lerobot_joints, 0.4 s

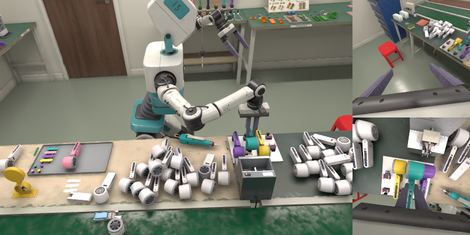R joints 96 67 -82 92 -87 103 -66, 461 -414 855, 0 0 -100, -100 -2 0, 19. L joints 108 50 -70 117 89 -78 38, 494 112 1043, 59 -38 -71, -54 -84 0, 128. Torso joints 203. Base. Camera 173 -1421 1752, -5 79 -61, 100 2 -6
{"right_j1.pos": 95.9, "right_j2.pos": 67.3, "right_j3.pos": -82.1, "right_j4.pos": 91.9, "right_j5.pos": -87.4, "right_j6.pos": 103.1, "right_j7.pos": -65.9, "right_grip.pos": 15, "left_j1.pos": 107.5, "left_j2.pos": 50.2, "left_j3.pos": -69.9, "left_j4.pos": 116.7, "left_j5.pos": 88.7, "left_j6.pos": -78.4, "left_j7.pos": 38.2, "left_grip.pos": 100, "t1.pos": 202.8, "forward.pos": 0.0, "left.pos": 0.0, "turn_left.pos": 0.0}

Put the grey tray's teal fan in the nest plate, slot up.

{"right_j1.pos": 91.0, "right_j2.pos": 68.4, "right_j3.pos": -83.5, "right_j4.pos": 93.6, "right_j5.pos": -89.4, "right_j6.pos": 97.1, "right_j7.pos": -65.7, "right_grip.pos": 9, "left_j1.pos": 107.5, "left_j2.pos": 50.2, "left_j3.pos": -69.9, "left_j4.pos": 116.8, "left_j5.pos": 88.7, "left_j6.pos": -78.4, "left_j7.pos": 38.2, "left_grip.pos": 100, "t1.pos": 202.9, "forward.pos": -0.2, "left.pos": 0.0, "turn_left.pos": 0.0}
